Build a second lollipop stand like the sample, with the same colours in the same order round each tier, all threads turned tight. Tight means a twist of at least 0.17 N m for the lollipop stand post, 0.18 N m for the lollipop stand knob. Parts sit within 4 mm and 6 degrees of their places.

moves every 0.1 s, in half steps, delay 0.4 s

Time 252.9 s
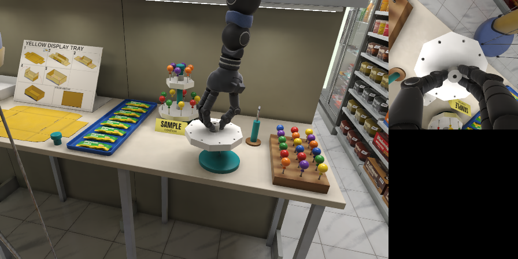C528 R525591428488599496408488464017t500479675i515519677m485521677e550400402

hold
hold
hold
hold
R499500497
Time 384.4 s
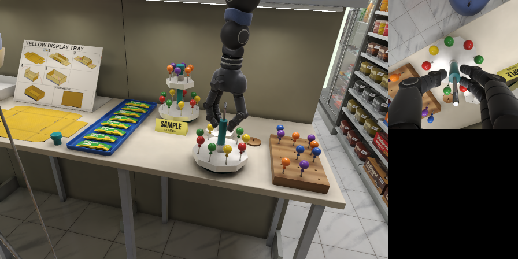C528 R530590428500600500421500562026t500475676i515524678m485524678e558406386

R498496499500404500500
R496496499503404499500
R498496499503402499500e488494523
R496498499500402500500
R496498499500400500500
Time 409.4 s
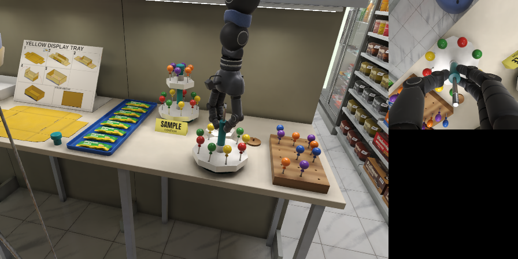C528 R530591428500600500447500585012t500482676i515516677m485516677e559408385

hold
hold
hold
hold
R499498497502508501500
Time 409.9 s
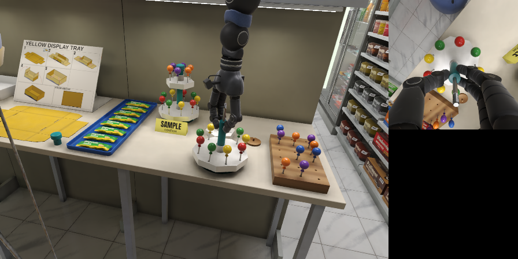C528 R530591427500600500453500588012t500482676i515516677m485516677e559408384

R499498497502512501500
hold
hold
R498498499501502498500
hold
R498498499500502500500
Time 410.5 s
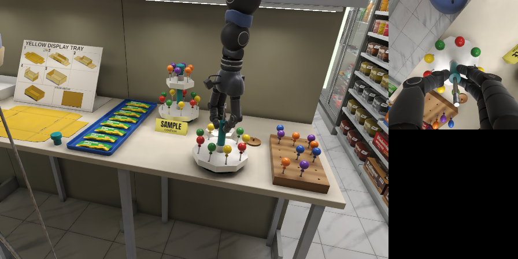C528 R530591427500600500455499589011t500482676i515516677m485516677e559408384

hold
hold
Rt500518492i500487495m500486495
Rt500506498i500496499m500495499
Rt500499500i500501500m500501500
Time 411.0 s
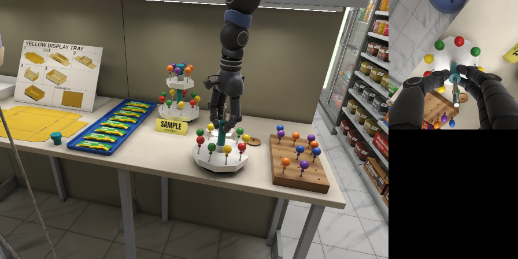C528 R530591427500600500456500590011t500482676i515516677m485516677e559408384

R499498497t500498500i500502500m500502500
Rt500497500i500503500m500503500
Rt500497500i500504500m500504500
Rt500497500i500504500
Rt500499500i500503500
hold
Rt500499500i500502500m500501500
Rm500502500
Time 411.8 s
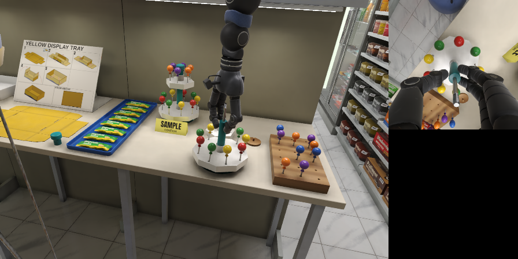C528 R530591427500600500456500590020t500477676i515520677m485521678e559408384

Rt500498500
R499494497i500501500
R499480497
R497464497
R496452499
R497444497
R499440497
R501438498t500495500i500506500m500505500
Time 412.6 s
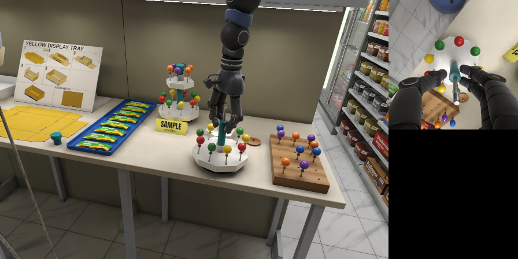C528 R530589427500600500456500590026t500475676i515523677m485524678e558404383

R502432501500498500500t500492500i500509500m500509500e472440488
R503424503e467434484
R507430515501494498500t500496500e471446486
R509448524503492499500e482468492
R508482537503490499500
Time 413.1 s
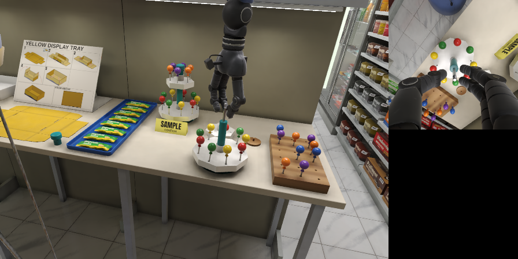C528 R530576427500600501456500590029t500473676i515525677m485525678e553393380

R509514548503490499500
R505546559503486497500
R501564566504482495500
R498574567506478494500
R498576567507476492500e536606542
